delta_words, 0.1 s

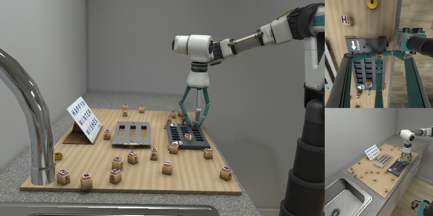R 138 317 1015, 0 100 1, 89 0 -45, 21, tips 0 -17 199, 16 10 199, -11 7 198. Base. Camera 360, 1 25 97, 100 -5 0

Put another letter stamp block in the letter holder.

R right 0 close 15t500504499i495495498m501499500
